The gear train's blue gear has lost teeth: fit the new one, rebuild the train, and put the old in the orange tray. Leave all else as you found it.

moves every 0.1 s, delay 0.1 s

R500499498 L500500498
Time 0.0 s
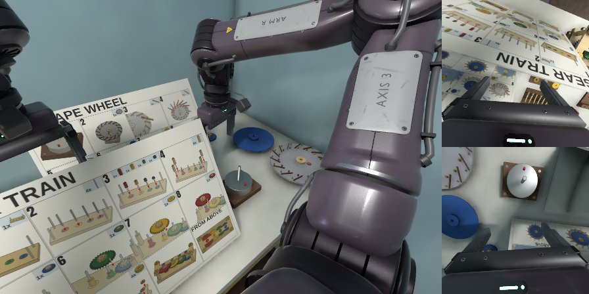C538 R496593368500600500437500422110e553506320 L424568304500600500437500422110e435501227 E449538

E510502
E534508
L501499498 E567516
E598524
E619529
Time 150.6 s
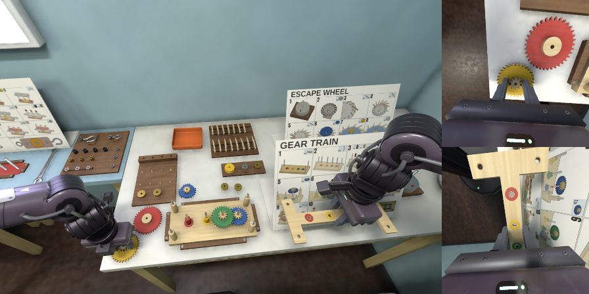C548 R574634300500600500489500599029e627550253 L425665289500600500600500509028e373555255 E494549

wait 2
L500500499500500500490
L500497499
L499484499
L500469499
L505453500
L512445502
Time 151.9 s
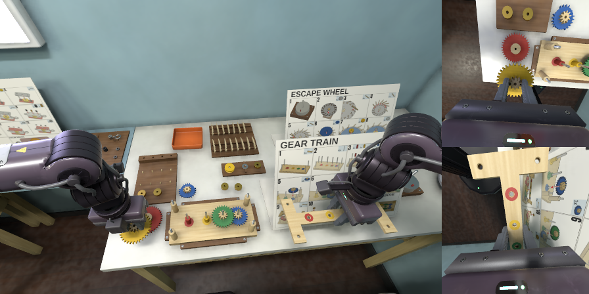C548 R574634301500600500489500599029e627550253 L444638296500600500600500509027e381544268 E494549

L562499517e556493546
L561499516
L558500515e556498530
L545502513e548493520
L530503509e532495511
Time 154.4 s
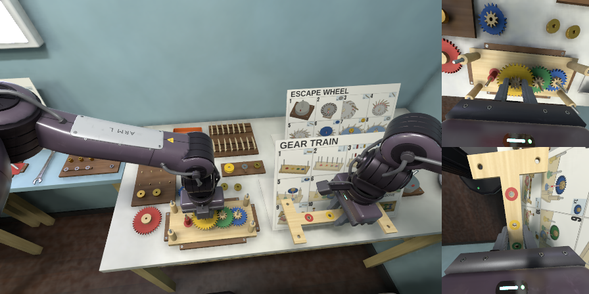C549 R574634300500600500489500599029e626550253 L486653308500600500599500511027e422547297 E494549

L499501499
hold
hold
hold
hold
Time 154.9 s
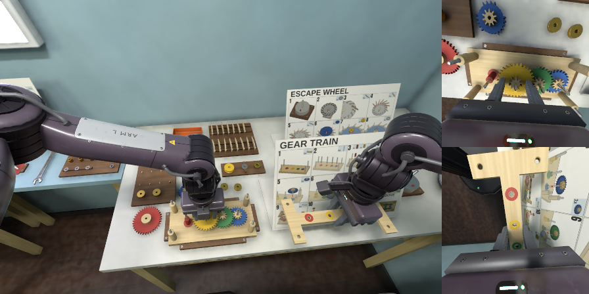C549 R574634300500600500489500599029e626550253 L486654308500600500599500511044e422548297 E494549

hold
L499486499
L499472499
L497462499
L491460498500500500503e488475493
L472471500e473478487
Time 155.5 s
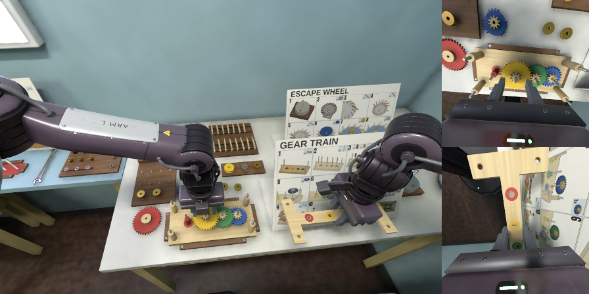C549 R574634300500600500489501599029e626550252 L485644308500600500599500511044e420542295 E494549

L453486501
L441496501
L438499502
L438501502
L441503501e462500468
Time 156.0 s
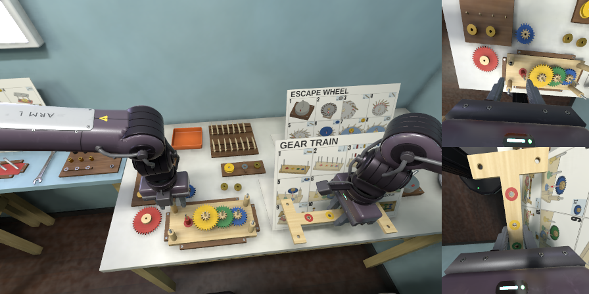C549 R574634300500600500489500599029e626550253 L461636309500600500599500511047e398536284 E494549

L450516500e472505475
L461529500
L477533500500501501500
L491528500
L499515500e500512503
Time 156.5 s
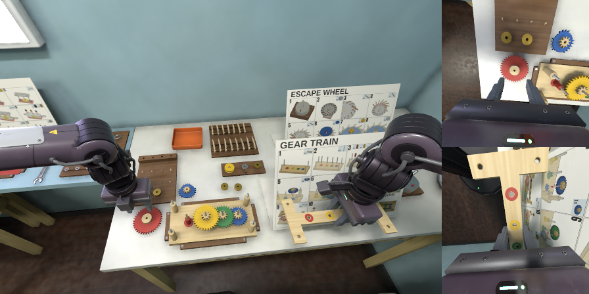C548 R574634300500600500489500599029e627550253 L438646310500600500599500510047e385541273 E494549

L501504499
hold
hold
L499508499
L499518500
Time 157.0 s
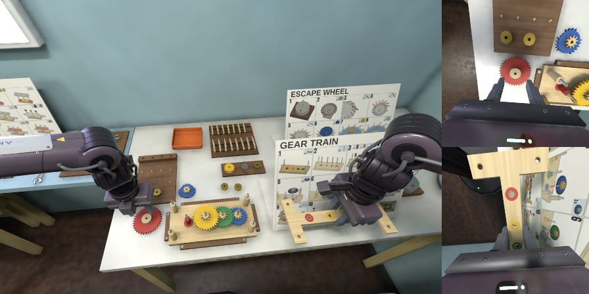C548 R574634300500600500489500599029e626550253 L437650310500600500600500510047e385544273 E494549

L499524500
L499526499e502520504
L499522499e500520502
L499516498
L500508499
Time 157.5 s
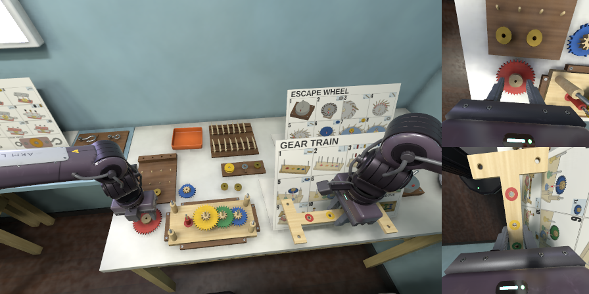C549 R574634300500600500489501599029e626550252 L437662310500600499600500510047e386552275 E494549

hold
hold
L499499499500500500476
hold
hold
hold
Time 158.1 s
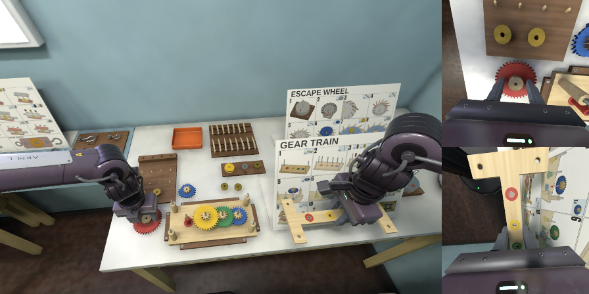C549 R574634300500600500489500599029e626550252 L437665310500600500600500510047e386553276 E494549

hold
L500500499
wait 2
L500485499501500500490
L500468499
L504452498
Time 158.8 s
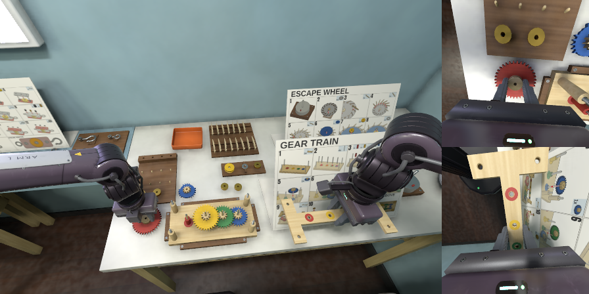C549 R574634300500600500489501599029e626550252 L437662310500600500600500510030e386552275 E494549

L511445497
L530453496499500500500e512477511
L548469494e527483526
L559485493
L561495493
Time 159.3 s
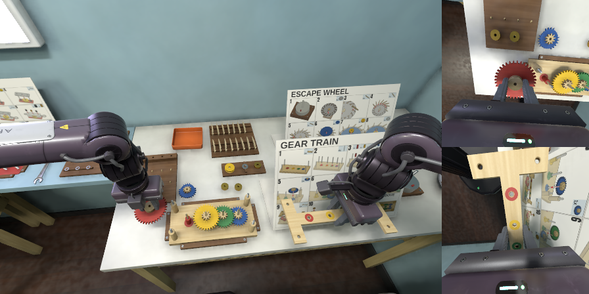C548 R574634301500600500489500599029e627550253 L450639309500600500600500510030e390541278 E494549

L548501494
L531504495
L514503496
L503501498
hold
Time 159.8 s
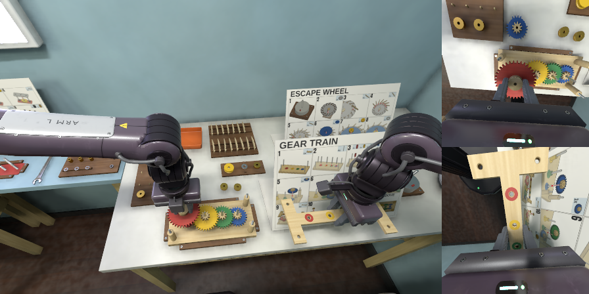C549 R574634300500600500489500599029e626550252 L471639306500600500600500510030e405543289 E494549

hold
hold
hold
L499507498500499500500
L499514498500498500500
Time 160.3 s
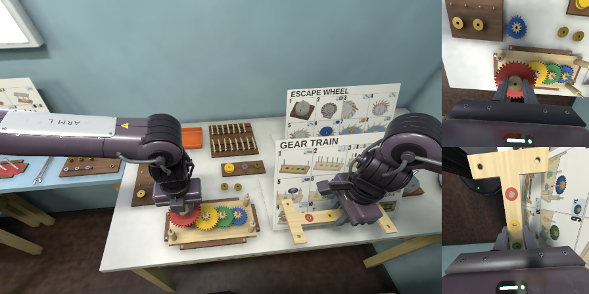C549 R574634300500600500489500599029e626550252 L472639307500600500600500510030e405543290 E494549

L500515498
L500512499
L499506499
hold
hold
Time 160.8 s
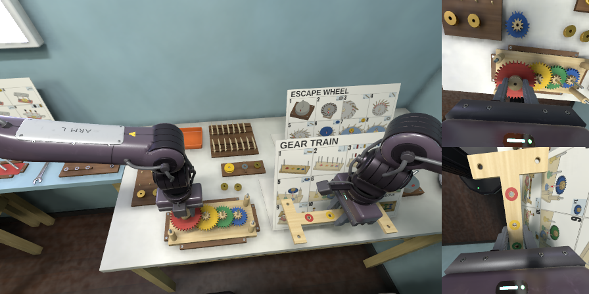C549 R574634300500600500489500599029e626550252 L472646306500600500599500512030e406547290 E494549

L498507499
L498514499
L499514499e503506502
L500511499500500500516e505503503
Re500497502 L500506499
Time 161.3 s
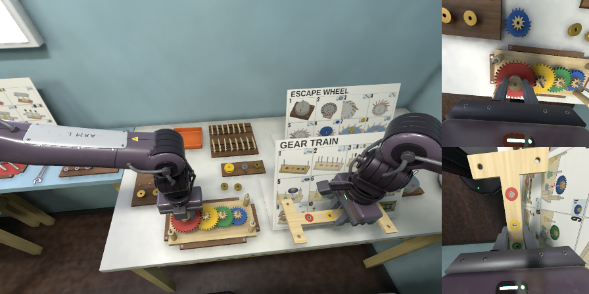C549 R574634300500600500489500599029e626550253 L472650306500600500599500512030e407549291 E494549

hold
hold
hold
hold
hold
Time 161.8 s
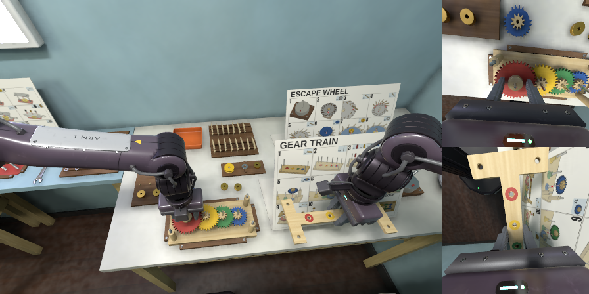C549 R574634300500600500489500599029e626550253 L472652306500600500599500512046e407550291 E494549

hold
R485499497 L499486499
R469499496 L498472499
R454498494 L494464502501501499500e493476494
R443498493 L486464506500504500490e492466491
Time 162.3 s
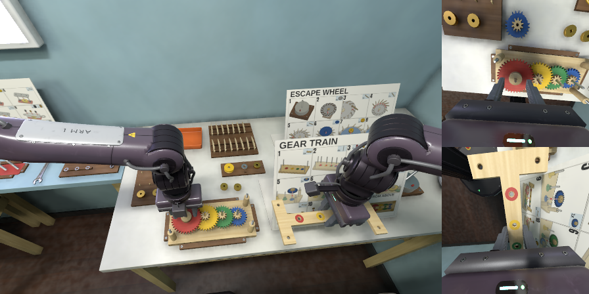C549 R565634300501600500490500599029e624547259 L471644307500600500599500511046e406547291 E494549

R438499493 L470476516500510500500e485472486
R437499492 L455491524500516500500e478485482
R436499492 L447498529500518500500
R437499492 L446499529500519500500
R438499492 L447500529500519500500
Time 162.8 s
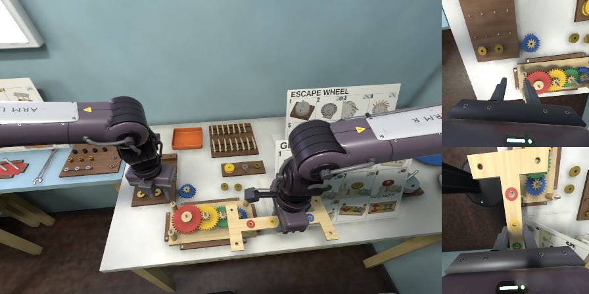C549 R532634296501600500489501599029e602535291 L451636318500600500599500487036e396535282 E494549

R438499494 L449503528501518500500
R440499503 L457517524501516500500
R443500514 L468531518500512501500
R451503527e455502510 L483534509500507501500e502523508
R463506535e466504506 L496528503
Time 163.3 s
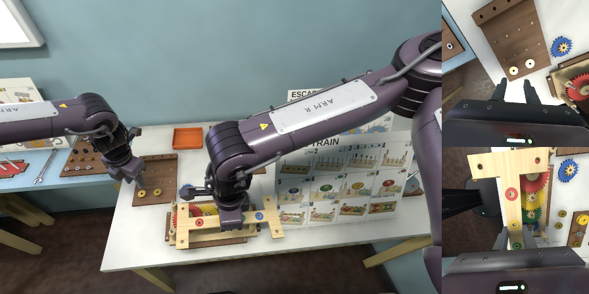C549 R500634299501600499489501599029e569536307 L429645331500600499591500460036e392538278 E494549

R479514526501500501500e478508504 L501515499
R492520511
R500514502
hold
hold
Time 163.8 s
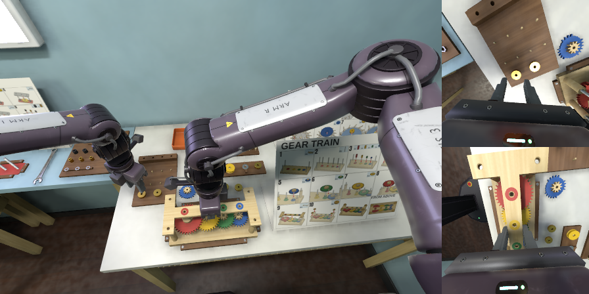C549 R491642308500600500490500599029e557539309 L428651331500600500591500459036e391543279 E494549

L501500499
hold
hold
R502499500 L502499499
R503499500 L504499499
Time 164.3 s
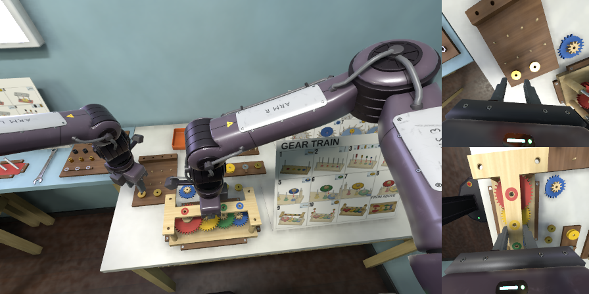C549 R491642308500600500489500599029e557539309 L428652332500600500591500459036e392543279 E494549

hold
hold
hold
R500505500
R500511500
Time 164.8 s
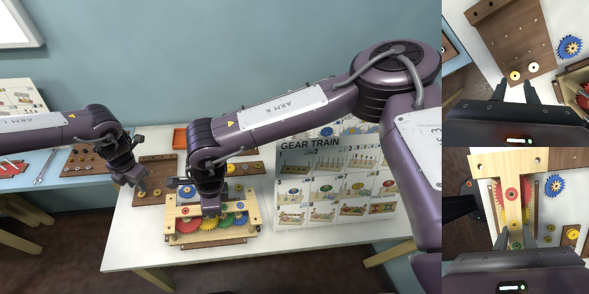C549 R491642308500600500490500599029e557539309 L429652332500600500591500459036e392544279 E494549

R501512500
R501509500
R501505499
hold
hold
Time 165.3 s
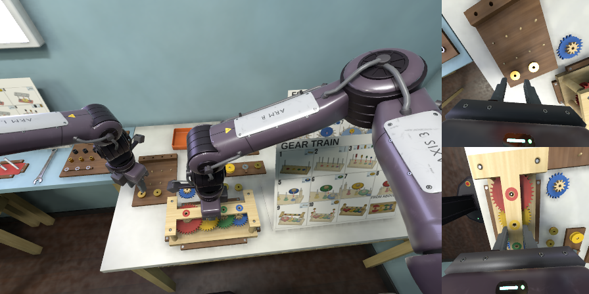C549 R491647309500600500490500599029e556542310 L429652332500600500591500459036e392544279 E494549

hold
R501502499
R501505499
R501507499
R501506499500501500517
R501503499
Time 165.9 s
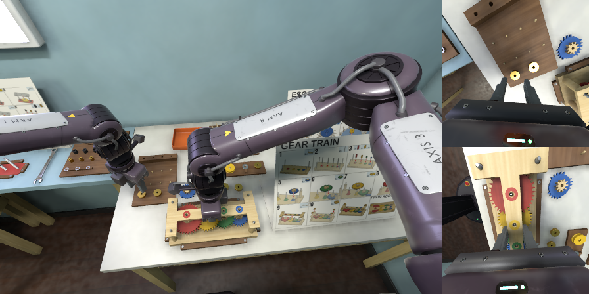C549 R491649309500600500490500599029e556544310 L429652332500600500591500459036e392544279 E494549

hold
hold
R502500499500500500500
hold
hold
